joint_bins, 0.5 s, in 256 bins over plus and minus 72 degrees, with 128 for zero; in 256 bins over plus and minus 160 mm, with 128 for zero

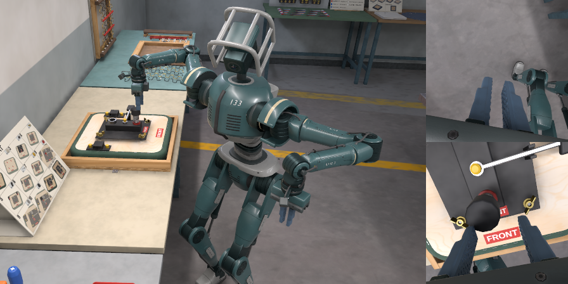R joints 79 131 -73 129 -78 93 47, 163 -497 209, 1 0 -100, -74 -67 -1, 53. L joints 72 102 -67 121 97 -93 26, 294 454 186, -1 -1 -100, 11 -99 1, 14. Torso joints 402. Base. Camera 1181 964 1030, -63 -60 -50, -71 71 4

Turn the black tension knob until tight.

127 128 126 114 126 127 114 123 128 129 128 128 128 129 127 33 128 128 128 128
